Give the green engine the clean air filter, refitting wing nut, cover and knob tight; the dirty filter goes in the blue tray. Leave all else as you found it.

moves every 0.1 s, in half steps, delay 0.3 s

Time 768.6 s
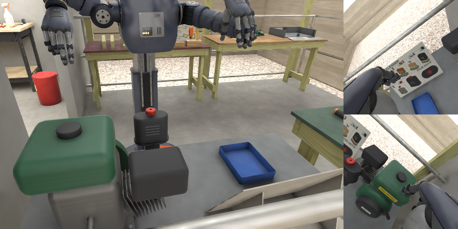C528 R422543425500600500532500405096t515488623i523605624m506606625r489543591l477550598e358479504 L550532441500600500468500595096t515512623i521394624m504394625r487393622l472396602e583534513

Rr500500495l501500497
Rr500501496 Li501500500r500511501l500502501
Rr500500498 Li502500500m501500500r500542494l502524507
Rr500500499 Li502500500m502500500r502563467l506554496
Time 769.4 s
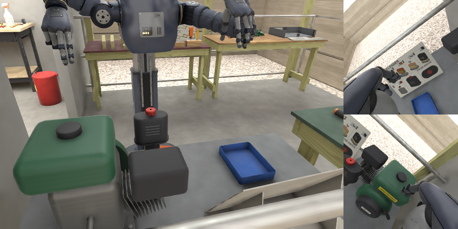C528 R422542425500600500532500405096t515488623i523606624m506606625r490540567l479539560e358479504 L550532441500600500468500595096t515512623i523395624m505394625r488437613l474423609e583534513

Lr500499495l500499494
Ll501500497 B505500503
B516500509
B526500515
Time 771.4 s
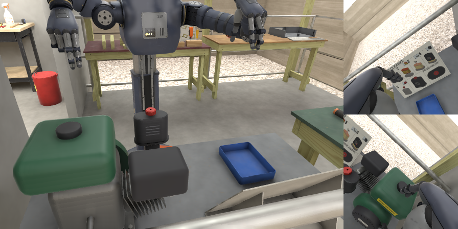C528 R431542414500600500535500407096t515488623i523606624m506606625r490540566l479539560e364479490 L558532436500600499465500594096t515512623i523394624m506394625r490460566l479461560e588535508

R466498497499514492500e473528515
R461500496501516492500e471536515
R457502492501518490500e469542517
R457506492501520488500e467548517
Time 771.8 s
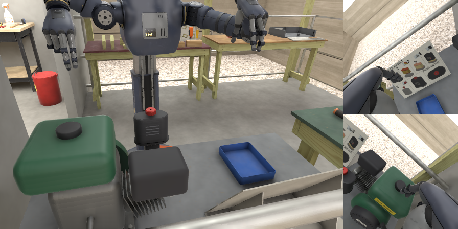C528 R427542413503600499530499405096t515488623i523606624m506606625r490540566l479539560e360483493 L559533435500600500465500594096t515512623i523394624m506394625r490460566l479461560e588535508

R459512494503520488500e467556513
R463518495505520486500e471564509
R471522495504520484500e474572504
R483528494506518483500e480578496
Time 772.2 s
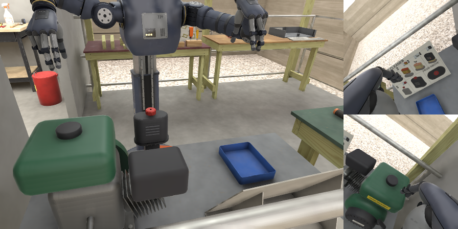C528 R418543412512599499516497401096t515488623i523606624m506606625r490540566l479539560e353494496 L559533435500600500465500594096t515512623i523394624m506394625r490460566l479461560e588535508

R497532490508516483500e487582487
R513534489508514481500e494588478
R531532489508512483500
R549526487507508485500e518582454
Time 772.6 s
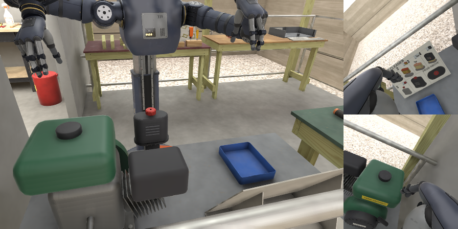C528 R414548410525597501502501400096t515488623i523606624m506606625r490540566l479539560e349511495 L558532435500600500465500594096t515512623i523394624m506394625r490460566l479461560e588535508

R563524486507504487500e529574447
R579514487507500491500e538560438
R587506490506496495500e550548431
R592496495502490502500e556536431
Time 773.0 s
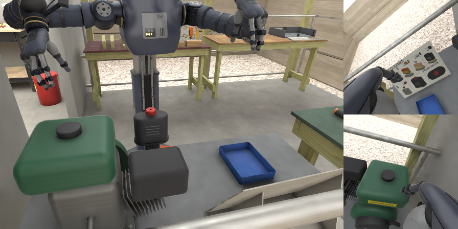C528 R422555408537593504494507400096t515488623i523606624m506606625r490540566l479539560e352529486 L558532435500600500465500594096t515512623i523394624m506394625r490460566l479461560e588535508

R591490502501486508500e560522432
R587484506499486512500e562504434
R585478508495486514500e563490438
R579470509494484517500e563480442
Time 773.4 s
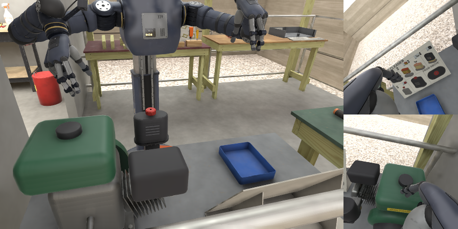C528 R441556406538592510500511401096t515488623i523606624m506606625r490540566l479539560e364537471 L559533435500600500465500594096t515512623i523394624m506394625r490460566l479461560e588535508

R573468511492486521500e565474446
R565468512492494523500e570472449
R553472511494506523500e568464455
R537480509494518523500
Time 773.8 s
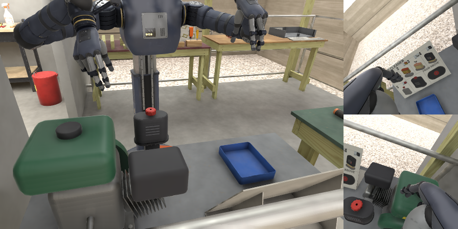C528 R459550407525596510510508401096t515488623i523606624m506606625r490540566l479539560e378533457 L559533435500600500465500594096t515512623i523394624m506394625r490460566l479461560e588535508

R520486504496528520500
R510490503497530514500
R504494504495526511500
R502496504495522509500
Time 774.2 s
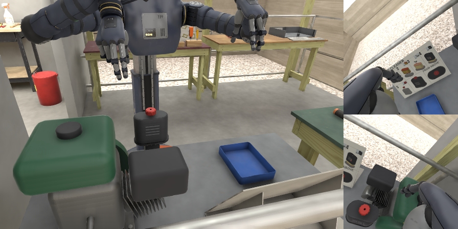C528 R468546409510599505504505400096t515488623i523606624m506606625r490540566l479539560e389528450 L559533435500600500465500594096t515512623i523394624m506394625r490460566l479461560e588535508

R500494502497518506500
R500496502498512504500
hold
hold
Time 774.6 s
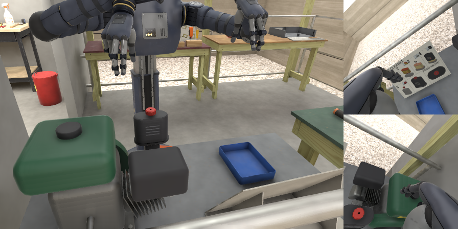C528 R469544409502600501483501401096t515488623i523606624m506606625r490540566l479539560e398525447 L559533435500600500465500594096t515512623i523394624m506394625r490460566l479461560e588535508

hold
R514542499500514502500t500507501i500489501m500493500e512496497 L485536513500504500500t500493501i500511501m500508500e518502520
R528586497500528502500t500512501i500485501m500488500e526492494 L472574527500506500500t500488501i500514501m500512500e534510541
R540596498500532500500t500512501i501487500m500488500e539490490 L473590533500506500500t500488501i501508500m500512500e528528542
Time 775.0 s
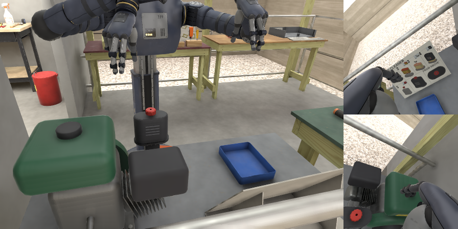C528 R469544410500600500478500403096t515488623i523606624m506606625r490540566l479539560e400524446 L559533435500600500465500594096t515512623i523394624m506394625r490460566l479461560e588535508

R548586498500530500500t500513500i501489500m500488500e553484489 L471588533500508500500t500494500i501504500m500505500e515544533
R554574497500528500500t500512500i500488500m500488500e569478488 L467586531500508500500e509550529
R556558497500526500500t500513500i500487500m500488500e575478491 L467586531502508500500t500491501i500507501m500504500r500500498l500500499e507546529
R536532497500516500500t500511500i500495500m500488500e550484495 L469586531502508502500t500498500i500501500m500502500r500500499e505546532
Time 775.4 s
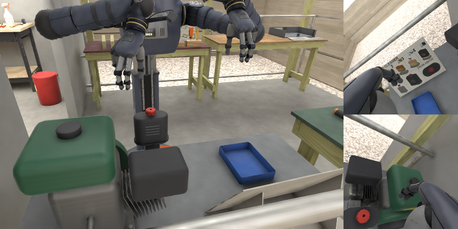C528 R475558409500600500462500408080t515499624i523591625m506595625r490540566l479539560e405523445 L554545440500600500468500595080t515501624i523407625m506405625r490460566l479461560e593538514

Rt500504500i500496500m500495500 L473580531500508502500t500492500i499503500m500504500
Rt500503500m500496500 L480548520t500503500i500498500m501500500r500500501
Lt500503500i500498500l500500501
R498500500t501515498i499492499m500491498r500501498l500501498 Lm500499500
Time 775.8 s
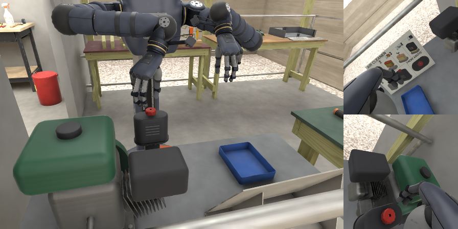C528 R485571408499600501446500416051t515513624i524578625m506581625r490540566l479539560e419519443 L547565446500600500474500597070t515495625i524411626m506409625r490460565l479461559e595548521

Rt500504500i500497500m500497500r500501500l500500499
Rt500499500i500502500m501501500 L502500500
Rr500500501l500500501
R502512500498500498500t500494500i500505500m500505500
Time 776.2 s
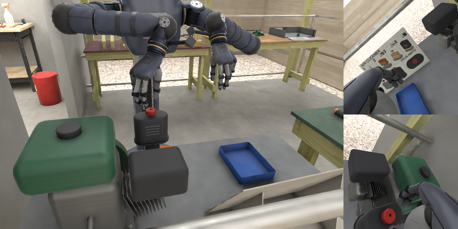C528 R485571408499600501446500416036t516522624i523573625m506573624r490540565l479539559e419519443 L544571449500600500476500597073t515497625i524409626m506409625r490460566l479461560e595552523

R504536498m500503500
R504546498
R502536498
R502520500
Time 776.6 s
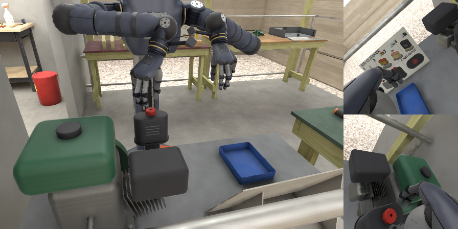C528 R486573408500600500446500416046t515517624i523577625m506577625r490541566l478539560e420521443 L544571449500600500476500597074t515497625i524409626m506409625r490460566l479461560e595552523

hold
hold
hold
hold
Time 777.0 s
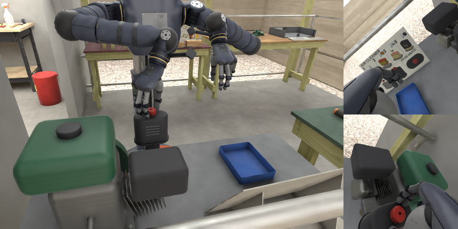C528 R486580408500600500446500416048t515516624i523578625m506578625r490541566l478539560e420524443 L545571449500600500476500597074t515497625i524409626m506409625r490460566l479461560e595552523

Rt500509500i500492500m500492500
Rt500513500i500488500m500488500
Rt500512500i500488500m500488500
Rt500503500i500498500m500499500
Rt501514496i499494498m499494497r500500498l501500498
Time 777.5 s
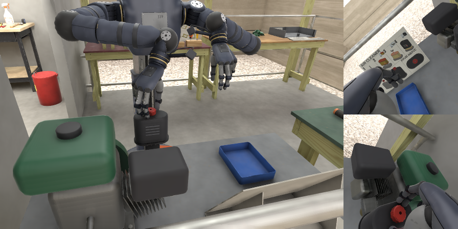C528 R486580408500600500446500416040t515520624i524574625m506574625r490541566l478539560e420524443 L545571449500600500476500597074t515497625i524409626m506409625r490460566l479461560e595552523

Rt503529488i498486495m499487493r500500497
Rt504533486i498483494m499484493l501500497
Rt502524491i499488496m500488495r500500497
R498498500500476500500t502525491i498485496m500486496r500500497l501500498
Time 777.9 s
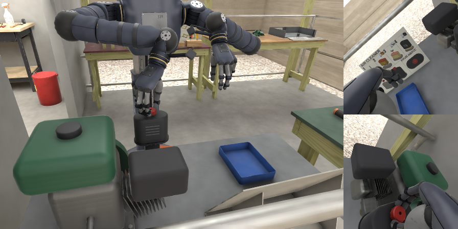C528 R486580408500600500446500416024t516529623i523568625m506568624r490541564l479539558e420524443 L545571449500600500476500597074t515497625i524409626m506409625r490460566l479461560e595552523

R498498500500434500500r500500497l500500498e440488506
R498498500500404498500i498486496m500486495r500500497l500500498
R500500500500392498500t502530488i498484495m500484494l500500498e407492519
R500500500500392500500t503534485i498482494m499482493r500501497l500501498
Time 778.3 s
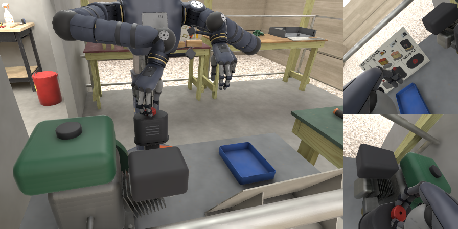C528 R486580408500600500467500406023t516529624i523567625m506568625r490540561l479539555e414523443 L545571449500600500476500597074t515497625i524409626m506409625r490460566l479461560e595552523

R500500500500394500500t503538482i498480493m499481492l500501498
R502500500500402498500r500501498e444490521 Le502500500
R500500500502416498500i497482493r500501498l500501499
R502500498502424498500t503536483i496484494m500482492l500501499
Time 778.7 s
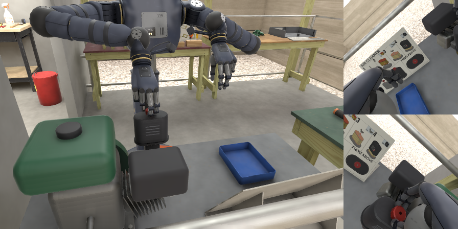C528 R486580408499600500545500411022t516529624i524566625m505567625r490541558l479540553e396522448 L544571449500600500476500597074t515497625i524409626m506409625r490460566l479461560e595552524

R502500498500428498500t503534484i496485494r499501499
R502500498500428498500t503534485i497485495m500484493r499501499l500501499
R504500498500428498500
R504500498500442498500e521538492
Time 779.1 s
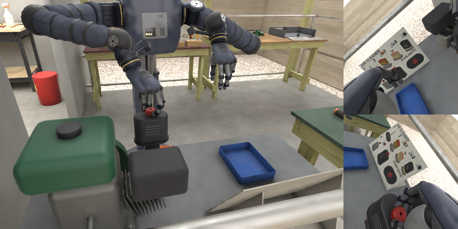C528 R486580408500600500588500452022t515529624i523565625m505567625r490542556l478541551e391521450 L544571449500600500476500597074t515497625i524409626m506409625r490460566l479461560e595552524

R504498498502470498500
hold
R506500499500498500500
hold
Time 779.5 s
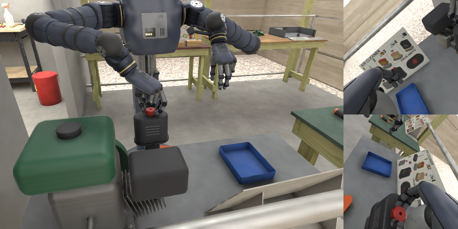C528 R485580408501600500600499491023t517529624i523566625m505567624r490543556l478542551e394527449 L544571449500600500476500597074t515497625i524409626m506409625r490460566l479461560e595552523

Rt500534485r500501500
R510500497500508500500t500520494i499491498m500491497
R519498492500522500500t500502500i500499500m500499500r500499500
R525498486500534500500t500499500i500502500m500502500r500499500
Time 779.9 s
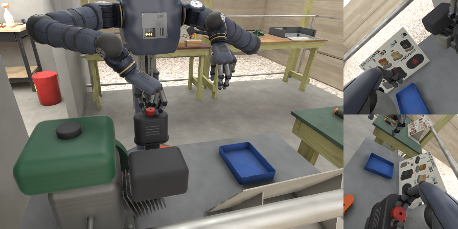C528 R485580408501600500600499492023t517528624i523565625m505566624r490543556l478542551e394528449 L544571449500600500476500597074t515497625i524409626m506409625r490460566l479461560e595552523

R524498482500538500500t500501499i500504500m500505500
R520502480500538500500t499504498i500506500m500506500
R518502478500536500500t499503498i500508500m500508500r500500502l500499501
R518500478500536498500t498499499i500515501m500515501r500499504l500498504e514486495
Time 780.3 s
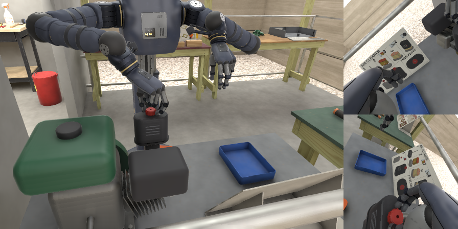C528 R488579406500600500597500474033t518517625i523565625m505566624r490542556l478542551e395526448 L544571449500600500476500597074t515497625i524409626m506409625r490460566l479461560e595552523

R518500478500538498500t499494500i500519501m500519501r500497504l501497504e516482495
R518500478500538500500m501513500r500499506l501499505
R518500478500538500500m501506500
R516500480498538500500t504504500r500500503l500500503
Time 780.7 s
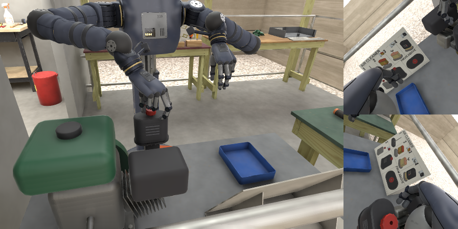C528 R490579401501600501584500446064t513503624i523582626m506583625r490541559l478540554e397523447 L544571449500600500476500597074t515497625i524409626m506409625r490460566l479461560e595552523

R513500485498538500500t507507501r500500502
R513500491500540500500t510508501r500500502l500500502
R512500497500540498500t513508501r500500502
R508500503500540498500t515506501l501500501
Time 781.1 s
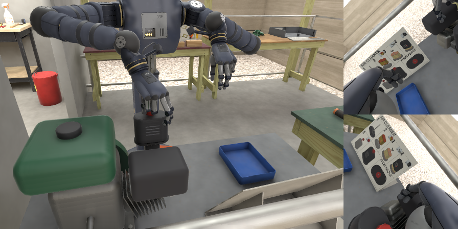C528 R491579396500600500566500425075t506500623i523589626m506589625r490540564l478539558e401521446 L544571449500600500476500597074t515497625i524409626m506409625r490460566l479461560e595552523

R507500509500540500500t517503501e524494494
R507502511500540500500t518498501e524492494 Le498502500
R501504512500540500500t516492501e520494496
R493504513500540502500t508490500
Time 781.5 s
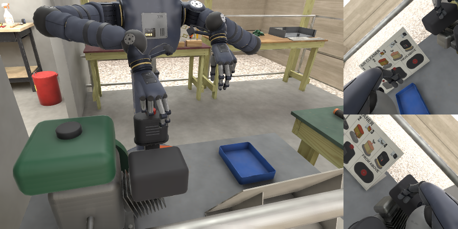C528 R491579395501600500546500411062t507512623i523589626m507589625r490540566l478539559e404521445 L544571449500600500476500597074t515497625i524409626m506409625r490460566l479461560e595552523

R489498507498540500500t501491500
R487500507500538500500t492496500
R485500509500536500500t490499500
R485500509500536500500
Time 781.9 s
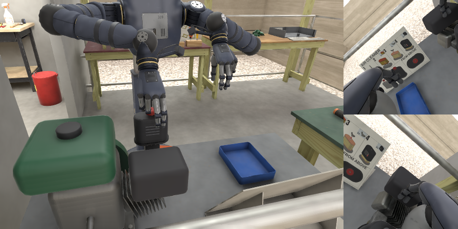C528 R491579397501600500519500402068t526507624i523589626m507589625r490540566l479539559e408520444 L545571449500600500476500597074t515497625i524409626m506409625r490460566l479461560e595552523

R483500510500536502500t491499500
R479500510500536502500t490499500
R475500510500536500500t490498500e510492499
R473500509500536500500t489500499e508492499
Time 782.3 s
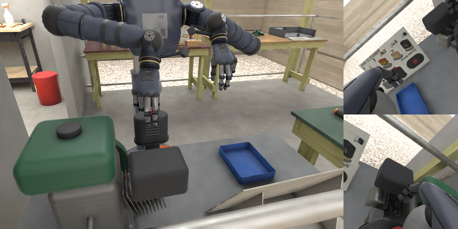C528 R488579399501600499487500401069t521505625i523589626m507589625r490540566l479539559e412520443 L545571449500600500476500597074t515497625i524409626m506409625r490460566l479461560e595552523

R472498507500536502500t489502499
R474500506502534502500t491505499
R476500502500530500500t494507500
R480500500500522500500t497507500
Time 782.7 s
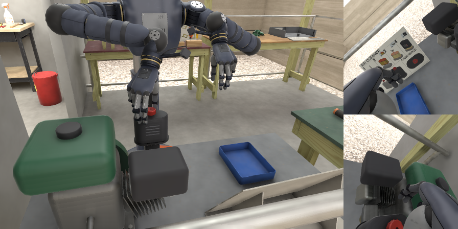C528 R483579401501600499460499408075t514499624i523589626m507589625r490540566l479539559e414519443 L545571449500600500476500597074t515497625i524409626m506409625r490460566l479461560e595552523

R484500496t500508501
R487500493t503508501
R491500491500500500500t504508501
R493500489t506508501
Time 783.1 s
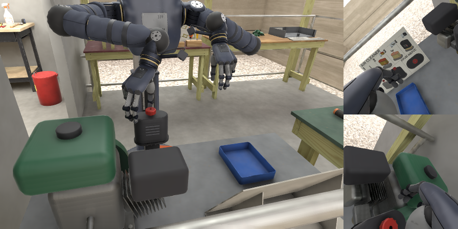C528 R479579402500600499446500416073t508501623i523589626m507589625r490540566l479539559e415520443 L545571449500600500476500597074t515497625i524409626m506409625r490460566l479461560e595552523

R495500486t507508501
R497500484t509508501
R501500484t510509501
R504500484t512508501
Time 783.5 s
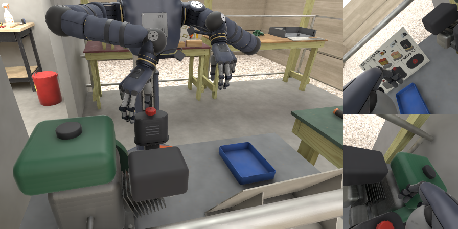C528 R477579401500600500446500416072t508503624i523589626m507589625r490540566l479539559e413520443 L544571449500600500476500597074t515497625i524409626m506409625r490460566l479461560e595552523

R509500485t511505501
R511500487t513504501
R515500487t515503501
R519502488t516499501
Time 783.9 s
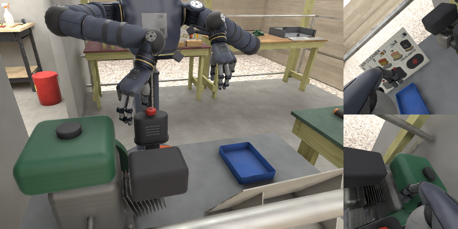C528 R476579398500600500446500416066t508508624i523589626m507589625r490540566l479539559e414520443 L544571449500600500476500597074t515497625i524409626m506409625r490460566l479461560e595552523

R522502494t516495501
R520502498t510490500
R514502503t505488500
R511500505t500488499
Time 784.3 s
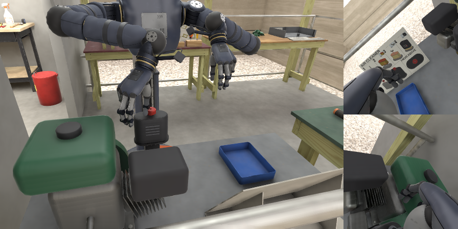C528 R478579396500600499446500416058t519516625i523589626m507589625r490540566l479539559e415520443 L544571449500600500476500597074t515497625i524409626m506409625r490460566l479461560e595552523

R508500503t495490499
R511502505t493490499
R511500507t492493499
R509500509t493495500
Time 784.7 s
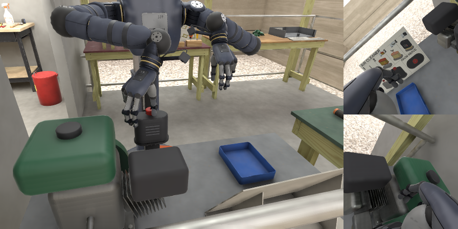C528 R481579396500600499445500416069t527506624i523589626m507589625r490540566l479539559e418521443 L545571449500600500476500597074t515497625i524409626m506409625r490460566l479461560e595552523

R507500511t491496500
R503500514t491497500
R501500512t490499499
R499500512t490501499
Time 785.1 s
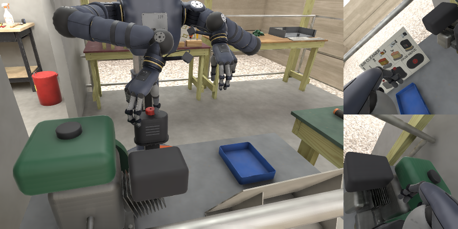C528 R483579397500600499445500416074t521501624i523589626m507589625r490540566l479539559e420521443 L545571449500600500476500597074t515497625i524409626m506409625r490460566l479461560e595552523

R497498512t491502499
R493498511t492503500
R491498509t493504500e490492501
R489500507t494505500
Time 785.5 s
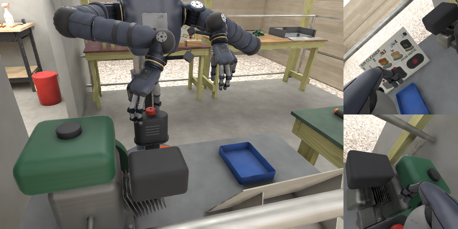C528 R484579400500600499445500416075t516499624i523589626m507589625r490540566l479539559e420521443 L545571449500600500476500597074t515497625i524409626m506409625r490460566l479461560e595552523

R488500505t495507500
R488500503
Rt497508500
Rt498509501
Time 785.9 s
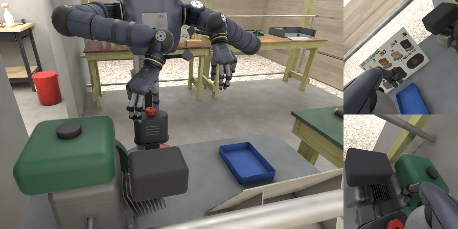C528 R483579401501600499445500416075t513499624i523589626m507589625r490540566l479539559e418520443 L545571449500600500476500597074t515497625i524409626m506409625r490460566l479461560e595552523

Rt500509501
Rt500510501
R494500497t501510501
R490500497t502511500
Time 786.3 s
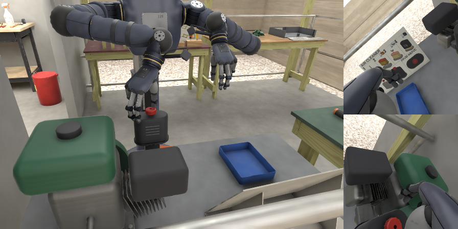C528 R482579402500600500446500416073t512501624i523589626m507589625r490540566l479539559e417520443 L545571449500600500476500597074t515497625i524409626m506409625r490460566l479461560e595552523

R486500495
R483500494t501511500
R483500492t501512500
R485498489t501513501
R487498485t503514501
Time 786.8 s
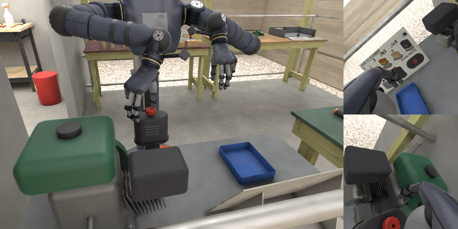C528 R481579403500600500446500416073t513501624i523589626m507589625r490540566l479539559e416520443 L545571449500600500476500597074t515497625i524409626m506409625r490460566l479461560e595552523

R488500483t504514501
R490500483t507514501
R496500482t509513501
R501500484t511509501
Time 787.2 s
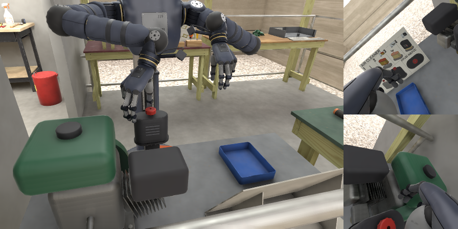C528 R478579402500600500446500416071t509504624i523589626m507589625r490540566l479539559e414520443 L544571449500600500476500597074t515497625i524409626m506409625r490460566l479461560e595552523

R504500484t512506500
R509500485t512501500
R511500489t510496500
R511500493t508491501
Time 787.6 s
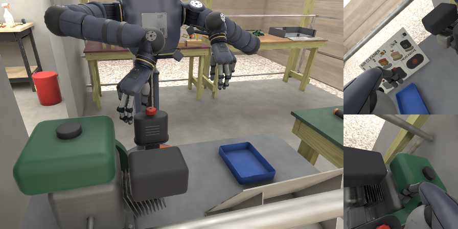C528 R476579399500600499446500416058t512516624i523589626m507589625r490540566l479539559e413520443 L544571449500600500476500597074t515497625i524409626m506409625r490460566l479461560e595552523

R514500495t506488501 L502500502
R514502497500500500500t504485500
R514502499t502484500
R516502501t500483499
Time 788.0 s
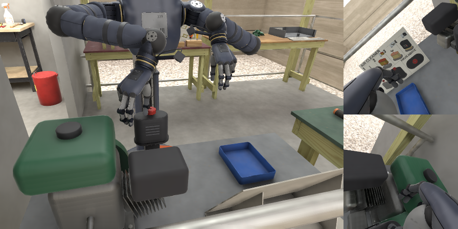C528 R477579397500600499445500416056t519518624i523589626m507589625r490540566l479539559e415520443 L544571449500600500476500597074t515497625i524409626m506409625r490460566l479461560e595552523

R516502504t498482499
R515502509t496482498
R513500511t493482498 L500498502
R511500513t490484498
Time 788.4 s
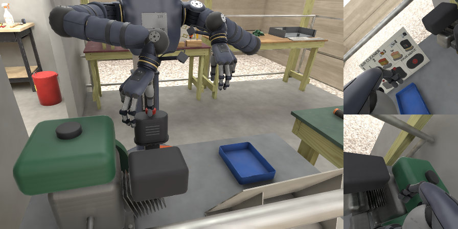C528 R480579395500600499445500416063t523512625i523589626m507589625r490540566l479539559e417521443 L544571449500600500476500597074t515497625i524409626m506409625r490460566l479461560e595552524

R509500513
R505500512t490495498
R503500510t490500499
R501500510t492504500
